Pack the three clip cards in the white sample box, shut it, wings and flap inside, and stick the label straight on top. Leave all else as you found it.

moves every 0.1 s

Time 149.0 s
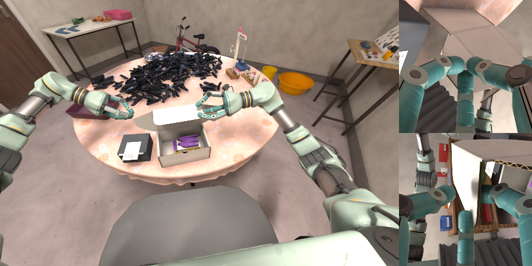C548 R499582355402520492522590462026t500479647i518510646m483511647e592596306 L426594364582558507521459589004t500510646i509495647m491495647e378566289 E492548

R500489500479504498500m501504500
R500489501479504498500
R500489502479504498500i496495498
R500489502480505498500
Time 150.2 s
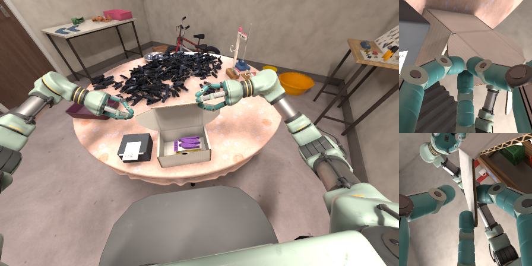C548 R499573359403521491515530406025t500479647i517508646m483512647e591590311 L426594364582558507521459589004t500510646i509495647m491495647e378566289 E492548

R501500498458509496500
R502501497458509496500i498499499
R511500498470507497500i500501501m500499500
R524499500i502503502m500498500
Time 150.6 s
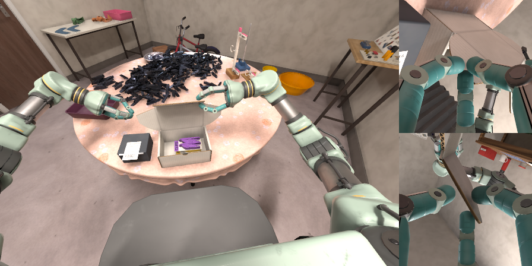C548 R500574359403521492506486401024t500479647i516507645m483512647e592590310 L426594364582557507521459589004t500510646i509495647m491495647e378565289 E492548

R538498502
R544499504i502502501
R534499502
hold
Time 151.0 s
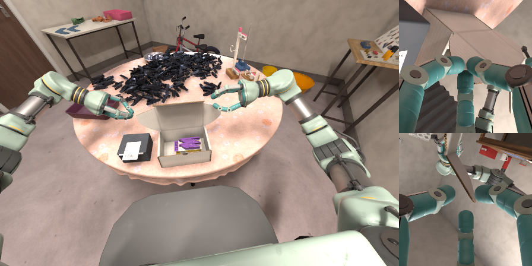C548 R513574360402521492505485401025t500479647i517510647m483510647e599588306 L425594364581558507521459589004t500510646i509495647m491495647e378565289 E492548

hold
R500499499
hold
R501499500501499500500t500505500i496498500m504497500
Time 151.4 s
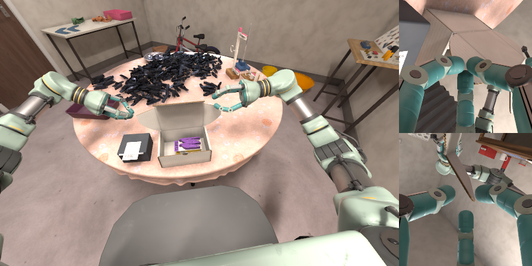C548 R514574360403521492505485401025t500479647i518510647m483510647e600587306 L426594364582558507521459589004t500510646i509495647m491495647e378565289 E492548

R507504504506498497500i495497500m505497500 L501498497500499500500
R513509508513496494500t500506500m505497500 L502499496
R519512512518494491500t500506500i495497500m505497500 L502499495500498500500
R520513513519493491500t500505500i495497500m505497500 L502499494
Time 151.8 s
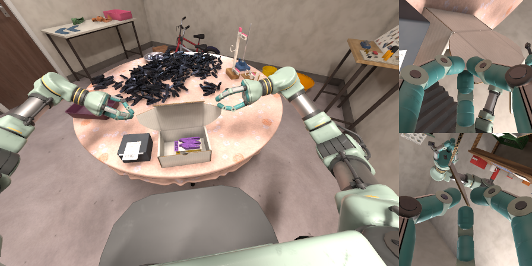C548 R518577363405529490510499400011t500487647i512507647m488507647e601584307 L426594364581558508520459589004t500510646i509495647m491495647e377566288 E492548

R520514513519492491500t500503499i496498498m504498498 L502499494500498500500
R518515513519492491500t500506497i491495496m508495496 L502499494
R517516513519491491500t500501500i499500500m501499500 L502499495500498500500
R515516513519491491500 L502498495
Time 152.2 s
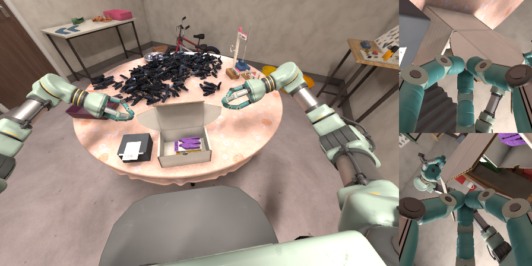C548 R525583368410541489521520404002t500490646i508504646m492504646e601578310 L426594362581558510518459589004t500510646i509495647m491495647e375567286 E492548

R513518513518490491500t500499501 L501499495500498500500
R510520514518490491500 L502499495
R506522514517489491500 L502499495500498500500
R503521513517489492500 L502499495
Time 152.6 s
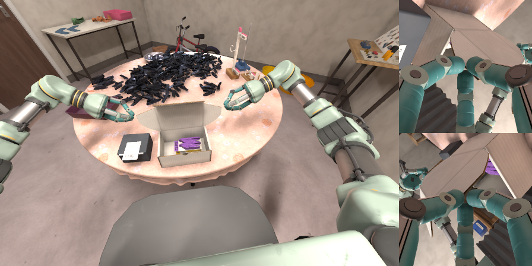C548 R528591374416553488535536414004t500490646i509505647m491505647e599573313 L427594361581558511517459590004t500510646i509495647m491495647e374568284 E492548

R500514508512492494500
hold
hold
hold
hold
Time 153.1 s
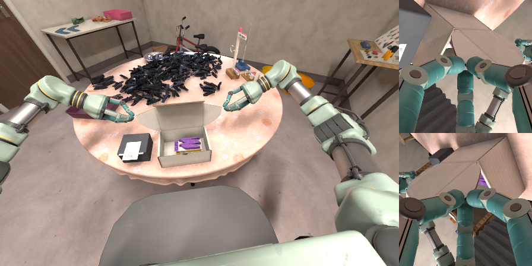C548 R528594375419557488541541419004t500490646i509505647m491505647e596572315 L427595360581558511516459590004t500510646i509495647m491495647e373568283 E492548

hold
hold
L501498499
R499499499
hold
hold
R500499498
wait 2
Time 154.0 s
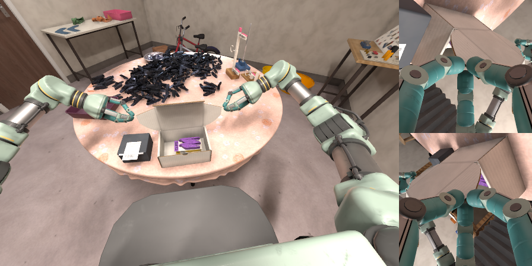C548 R528595375419557488541541419004t500490646i509505647m491505647e596572315 L427594360581558511516459590004t500510646i509495647m491495647e373568283 E492548

R496499495 L506499496
R492498490 L512499494
R488498485 L517499490
R488498482 L518498487
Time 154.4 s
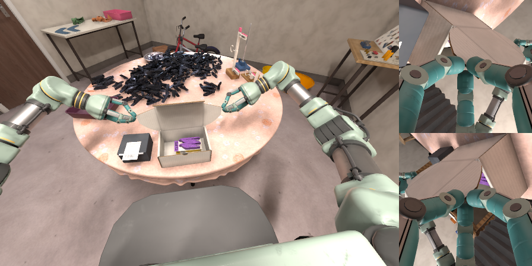C548 R526594373419557488541541419004t500490646i509505647m491505647e597573314 L430595359581558511516459590004t500510646i509495647m491495647e373569282 E492548

R491499481 L515499485
R495499481 L511499484e498511492
R497499481 L509499483e497510491
R495499480 L511498482e496508490
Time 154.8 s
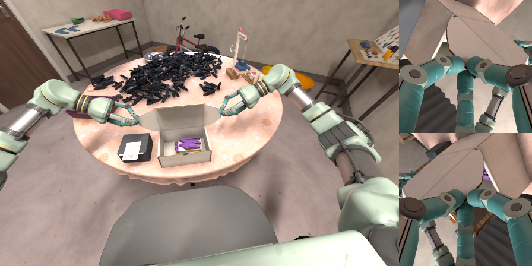C548 R524595367419558488541541419005t500490647i509506647m491505647e601576311 L434595354581558512516459590004t500510646i509495647m491495647e371572279 E492548

R492499477i499499500 L515498480i499500500
R488499474 L519499478
R484499473t500501500m500500499 L523499479t500499500
R481499474 L526499482
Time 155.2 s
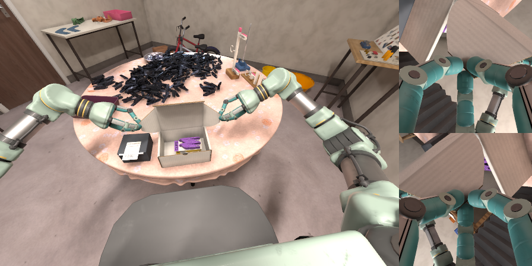C548 R521595359419558488541541419006t500490646i509506647m490506648e604579308 L439594347581558512516459590005t500510646i509494647m491494647e369574275 E492548

R478499478 L528499486
R476499481e491512501 L529499489t500500501m502503499
R475499485m502497499 L529499494m503504498
R474499489m502497499 L528499497t500501501
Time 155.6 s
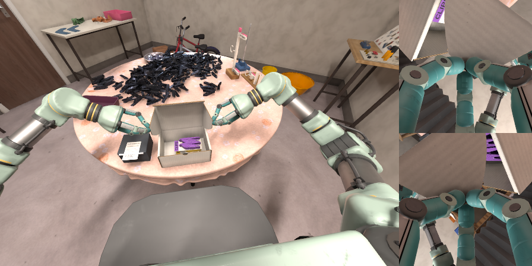C548 R513595353419557488541541419005t500491646i508505647m490506647e602582307 L449594343581558512516459590004t500509647i508495647m490494647e370576275 E492548

R475499492m502497499 L526499501m502504498
R477499495t500499501 L523499502m503503498
R485498497m501499500 L516499502m501501499
R494498499m500501501 L506499500m500499500
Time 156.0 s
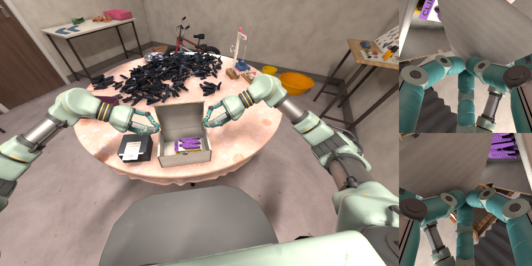C548 R505595351419557488541541419003t500491647i508505647m492504646e598584309 L457595344581558511516460590002t500509647i508495647m492496646e373577279 E492548

R509498501 L492498499t500502500m499499501
R520498505 L479498498
R527499510 L472498501
R527499514t500498500 L470499505
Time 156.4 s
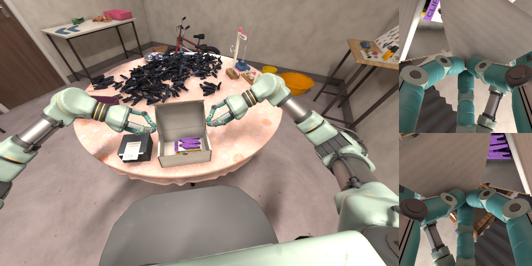C548 R510594353419557488541541419004t500491647i508505647m492505647e601583308 L451594344581558511516459590004t500510646i508495647m491495647e371577277 E492548

R525499518 L470499510
R525500520499500501500t500500499 L470500512500500499500t500499500
R522504522498500507500 L472503514501501492500
R519507522497499513500t500501500 L475507515501501486500
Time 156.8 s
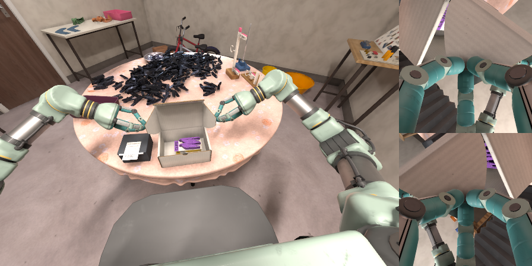C548 R518595360418555487540541418004t500490646i508505647m492505647e602580308 L441595348582556511516459590004t500510647i508495647m491495647e370575276 E492548

R512507516497499513500 L484507511501501487500
L492504506
L499499501501500498500
hold
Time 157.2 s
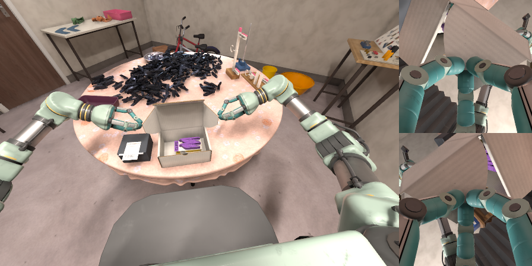C548 R521597364412545485536544418004t500490647i508505647m492505647e600583308 L437597351588546511512457589003t500510647i508495647m491495647e371578276 E492548

hold
R498504504500500503500t500496500i503502500m496502500 L501504504500500497500t500504500i504498500m497498500
R495510510499500506500t500488500i511506500m489506500 L503510511501500494500t500513500i511494500m490494500
R492514514498500508500t500480500i518510500m482510500 L504514516501500492500t500520500i518490500m483490500
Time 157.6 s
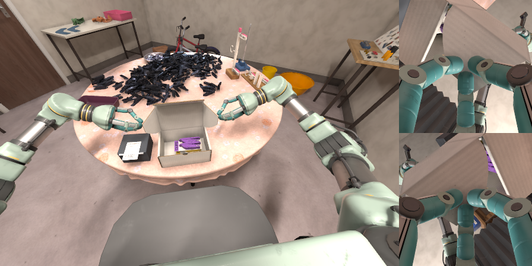C548 R521598365411543485535544418011t500486647i511506647m489507647e599584309 L437598353590543511510456589011t500514647i511493646m489494647e372580277 E492548

R491514514498500508500t500475500i523513500m478513500 L504515517501500491500t500525500i522487500m478487500
R491514514498500508500t500479500i519512500m481511500 L504514516501499491500t500521500i519489500m480488500
R491513511498500508500 L505513514501500492500t500513500m487492500
R487509504499497506500i506504500 L511508507500504494500
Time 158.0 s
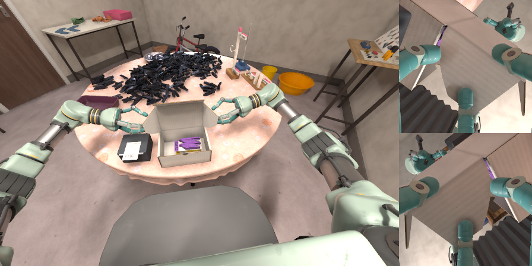C548 R518603370407533484531545416062t500460647i533520647m467519647e592587312 L439603359594533512505454589062t500540647i533481647m466481647e378584281 E492548

R483503495500492503500 L518503500500508497500
R480499488500488501500 L524500495500512499500
R478498486500485500500m499500500 L526499494500515500500
R476499487500484500500 L526499495500516501500
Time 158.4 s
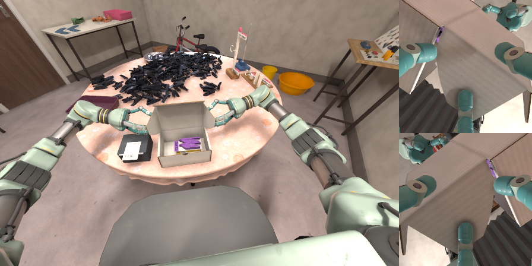C548 R511604368409530473539546420066t500458647i535521647m465520647e585586316 L446604358595530500515454588066t500542647i536479647m465479647e384584288 E492548

R476500489500484500500 L526500497500516500500
R480503492500488500500m498501500 L521503498500512500500
R487505494500492500500 L515505499500508500500
R494505496m498501500 L507504498m499500500
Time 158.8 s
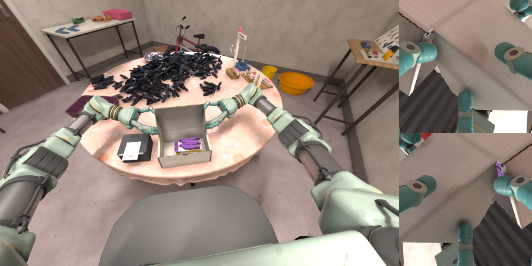C548 R505606365414530458551546427067t500458647i535521647m464521647e575582321 L453605357594530485528454584067t500542647i536479647m464479647e392581296 E492548

L504502498
Rm499500500
Ri503501501 Li503498501
hold
R498500497501500500500i504502501m500499500 L501500498502500500500
R498500494507500501500 L501501494507500501500i504497501m500501500
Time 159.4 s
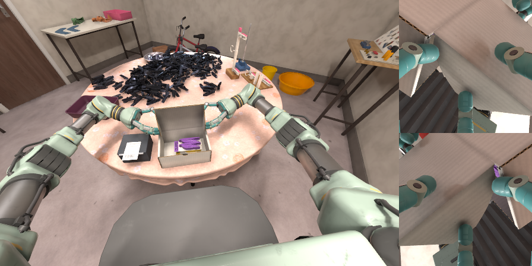C548 R504606365415530457552546428066t500458647i534519646m463521647e574582322 L454606358594531483530454584065t500542647i534481646m464479647e393581297 E492548

R499501490514500502500 L502501490514499502500i505497501
R499501487519500503500i505502501 L502502487519499503500
R500501486521500504500i506503501 L502502487521499504500i506496501
R499501487521500504500m501500500 L502502488521500504500i506495501
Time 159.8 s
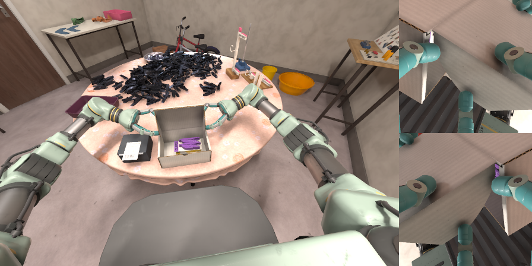C548 R504606362414536464551560439066t500458647i534519646m464521646e581585318 L454606355593536490531440573065t500542647i534482646m464480646e387584291 E492548

R500502488521500504500i506504501 L502502489521500503500i506494501
R500503488521500504500i506505501 L502503489521500503500i507493501
R500503488521499504500i507505501m500499500 L503503489521500503500i507493501
R501504488521498504500t500501499i507506501e511514486 L503504489521502503500t500499499i508492501
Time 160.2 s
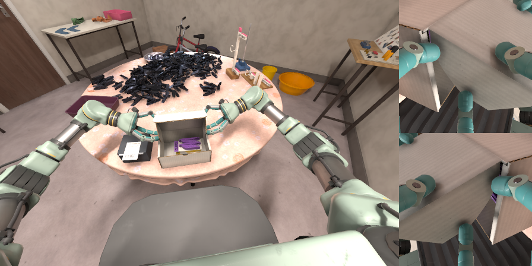C548 R505607360413541473549576456066t500457647i534518646m465521646e589589312 L454607352591541500534424556065t500542647i534482646m464479646e382586284 E492548

R501504488520496504500t500502499i508507501 L502505489520503503500
R501506489520496503500 L502506489520504503500i508491501
R501506490520496503500i507507501 L501506490520504504500t500498500
R501507490521496503500t500503500i507508501m499498500 L501507490520504504500
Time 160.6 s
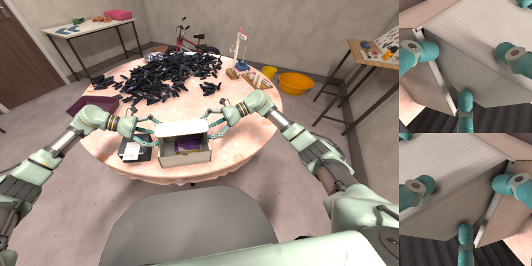C548 R505609357412544480548585479067t500458646i536518646m465521646e592593308 L455609349590544507539415534066t500542646i535482646m464479646e378589279 E492548

R501506491519496502500 L501507491519504504500i507490501
R506501494514497501500i507509501 L501505493513503503500i507490501
R511493497 Li507489501
R518483501500501493500i505509501 L501502498i506489501
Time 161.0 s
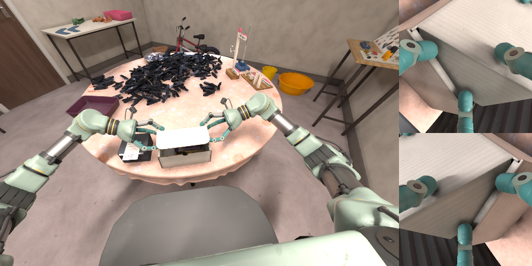C548 R507609355412546485547588497069t500459646i540522647m464520646e596594305 L455610348588545512543411517066t500541646i537481646m464479646e377590276 E492548

R522477503497503487500i502505501m500500501 Li506488501
R517479503497503487500t500499500i496497500m500501500
Ri494494499 Lm499501501
Ri495494499 Li506488502
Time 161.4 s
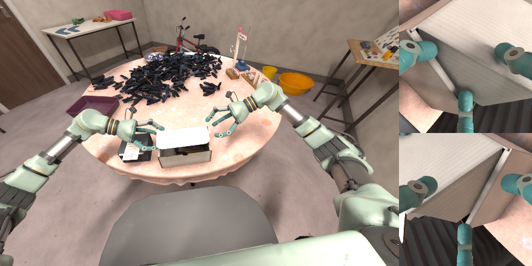C548 R513604356418556486557582492070t500459646i539524647m464520647e600586307 L455610348588545512543411516066t500541646i537481646m464479647e377590275 E492548

hold
Li505487501
R500497499500500499500t500495500i503502500m496503500
R497489497497500493500t500487500i511506500m489507500
R492480494494500486500t500484500i513508500m487508500
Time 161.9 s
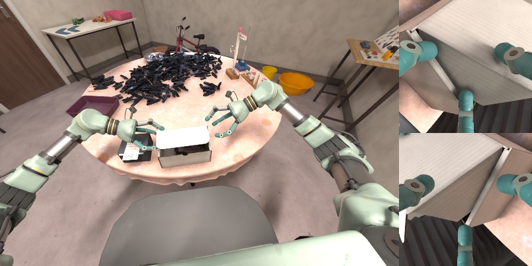C548 R513603356420558486559580492076t500454646i540523647m460523647e600585308 L455610348588546512543411516067t500541646i536480647m464480647e376590275 E492548

R488473492492501480500 Lt500500501i505487501
R487471492492501478500 Lm500500499
R487472492493502478500
R485473491494502478500m499501500 Li505486500
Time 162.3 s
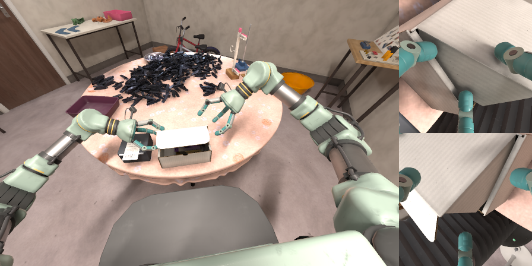C548 R509594354435574480576563484099t500442646i549529647m451528646e594572317 L455610348588545512543411516067t500541647i536480647m464479647e377590275 E492548

R482477490494503478500i501500500 Lt500500499
R478480489494503478500
R475486489495504478500 Lm501501500
R473491489496504477500
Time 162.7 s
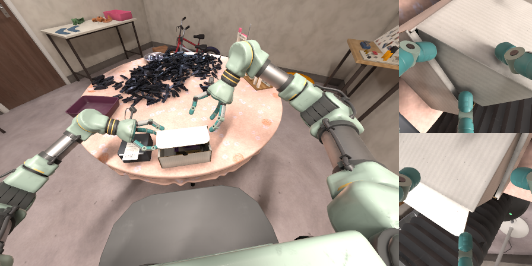C548 R503588350456587476589539477100t500442646i550529647m450529647e583559325 L455610348588545512543411516067t500542646i536480647m464479646e377590275 E492548

R472496489496504477500
R471498490497504477500 Lt500499500
R470501490497504478500
R471503490498505478500 Li504486500
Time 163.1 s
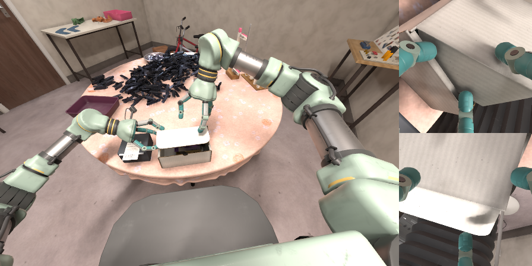C548 R493588347480594474595512471100t500442646i550529647m450529647e566548331 L455610348588545512543411516067t500542646i536480647m464479646e377590275 E492548

R474508489499505478500e443483505
R478511489501505479500e448488502
R486515491505503486500
R494515493510501494500
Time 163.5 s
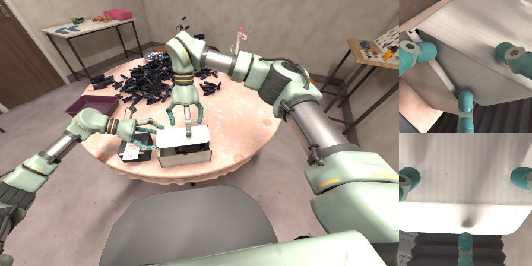C548 R486591344502597474593489465100t500442646i550529647m450529647e549543332 L455609347588545512543411516067t500542647i536479646m464479646e377590275 E492548

R501515495515500500500
R502513497519500503500 Lt500498500
R501514500520500504500 Li504486501m501501501
R499518504520500504500 Lt500499500
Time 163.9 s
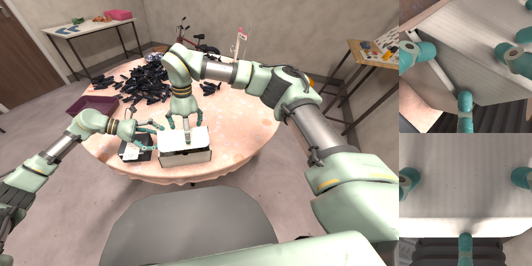C548 R485596343501600494593497464100t500442646i550529646m450529646e553547332 L455609348588545512543411516067t500541647i537479646m464479646e377590275 E492548

R499521509516500503500 Li503486501
R499522512512500502500 Lt500501500
R500523509511500502500
R501522504514500503500m501498501
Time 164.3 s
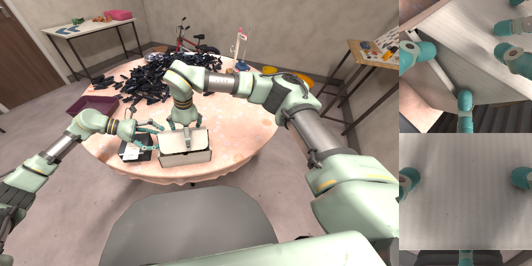C548 R485604347499599511593505464102t500442646i550529646m448531646e555552332 L455609348588545512543411516067t500541647i537479647m464479647e377590276 E492548

R502518495518500503500m502498501 Lm501502499
R503512490520500504500m504497501e508504499 Li503485500
R502506490514500502500 Lm500502499
R502502494m505496501
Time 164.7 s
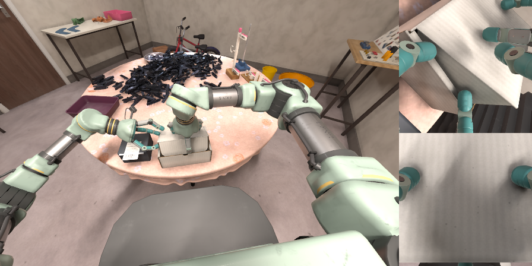C548 R485609346495595531593516466103t500442646i552528646m447530646e557554332 L455610348588545512544411515066t500541647i536479647m465479646e377590276 E492548

R501500498502500500500t500504500i494498500m506497500
Rt500507500i491496500m508495500 Li502485500m499502500
hold
Ri491496500
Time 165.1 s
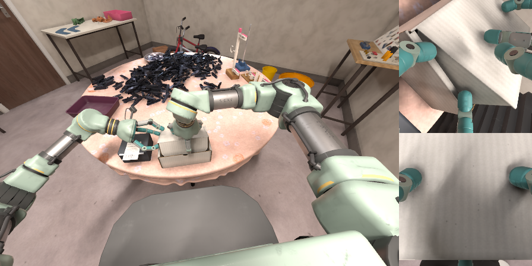C548 R485609345495594533593516466098t500444646i549527646m449529646e557554332 L455610348588545512543411515067t500541647i536479647m465479646e377590276 E492548

Rt500506500m508495500
R502501498497500500500t500505500m507496500 L500502498t500494500i496497500m504504500
R502502495491500499500t500503500i495499500m505497500 L494498497t500488500i490504500m510507500
R503503492485500498500t500502500i496500500m503498500 L488491497t500488500i489505500
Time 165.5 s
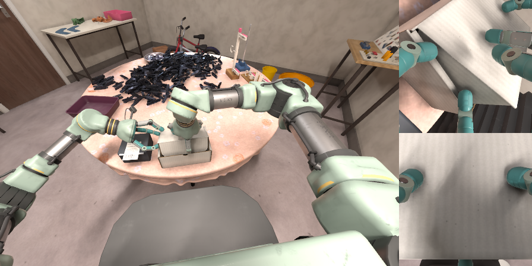C548 R485609345495595531593516466096t500445646i549525646m450529646e558554332 L454610347588546511544411516059t500536647i534481647m467481646e377590275 E492548

R502506490481500497500t500501500i497501500 L482482496t500488500i489506500m510506500
R502510490480500497500m502499500 L478477494502499500500t500495500i491507500m509505500
R502514492481500497500t500498500i499503500 L475482486509498499500t500495500i496503500m504502500
R502515494483500498500 L474491480516497499500t500497500i496503500m504502500
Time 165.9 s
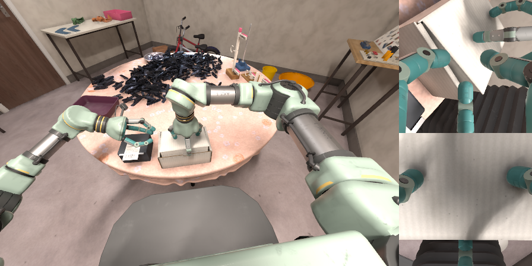C548 R485612342499600510593505464094t500445646i549525646m452528646e556556332 L447604345588545513543411515035t500526647i522487647m478487647e372586271 E492548

R502511496t500499500 L475500473520497498500t500493498i493504497m506503497
R501502498t500498500i501504501m497501500 L477504470522497499500t500499500i499501500m501500500
R502488500i501504501 L478508468522496499500i499500500m500500501
R503478506499500500500i501504501m498501500 L478509468523495500500t500502501i502499501
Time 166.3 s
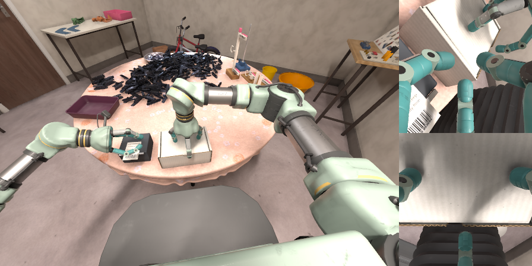C548 R486614341500600500593500464099t500443646i550529647m451528646e556557332 L438605336588538528541409494028t500522646i519489646m481488646e365588253 E492548

R506474519i500501500 L478511469522495501500
R509479532i500499500 L477511470522495502500e494506446
R512484541 L477513472522495502500e498507449
R513488544 L477514473522494503500e502509450
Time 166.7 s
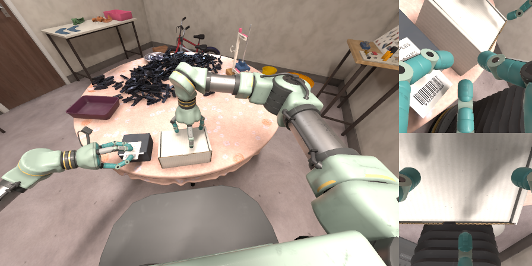C548 R488607350500600500593500464100t500442646i550529647m450529646e556551332 L430609327585530543544414472030t500523647i520489646m480488647e361589234 E492548

R513489545 L477515474522493503500e506511452
R512491540 L477516474522493504500
R509493526 L477518474521493504500
L480517477519493504500
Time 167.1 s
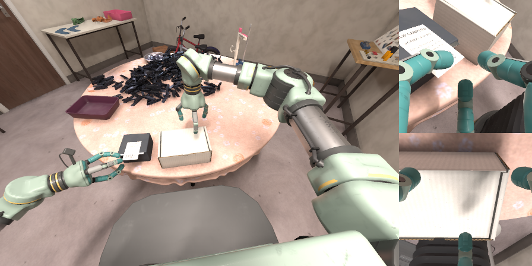C548 R492604364500600499593500464100t500442646i551529647m450529646e555547332 L421614319580520556550426455030t500523647i520489646m480488647e364593216 E492548

R502498502 L487511484512495503500
hold
hold
hold
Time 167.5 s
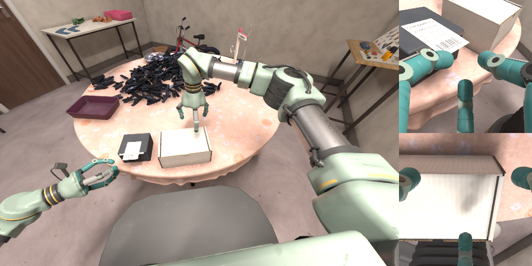C548 R492603365500600500593500464100t500442646i551529647m450529646e555547333 L417617315577516562554432450030t500523647i520489646m480488647e368597209 E492548

hold
hold
hold
hold
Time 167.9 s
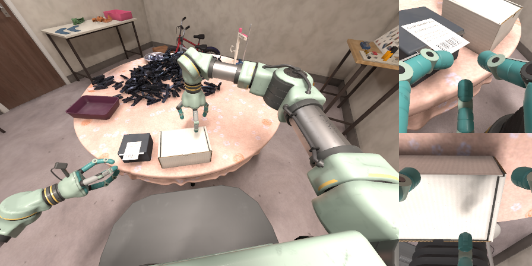C548 R492603365500600500593500464100t500442646i551529647m450529646e555547332 L417617315577516562554432450030t500523647i520489646m480488647e368597209 E492548

R502499499
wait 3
L507501507503500501500
L512503515506500501500
L516504522508500501500
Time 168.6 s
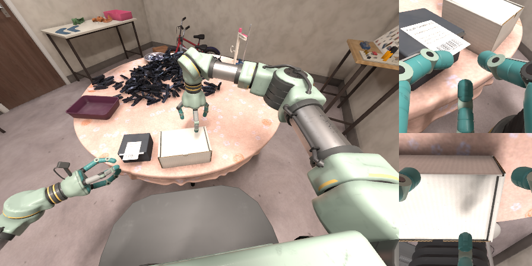C548 R492603365500600500593500464100t500442646i551529647m450529646e555547333 L419618317577514562554434448030t500523647i520489646m480488647e369600211 E492548

L516504522508500501500
L516504520507500501500
L515503518507500501500
L512503515
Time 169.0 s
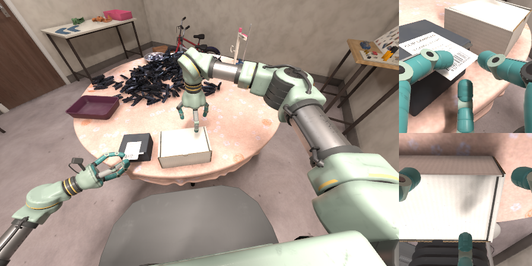C548 R492604365500600500593500464100t500442646i551529647m450529646e555547332 L424620325577509563555439442030t500523647i520489646m480488647e373607218 E492548

L510503512
hold
hold
L501499500
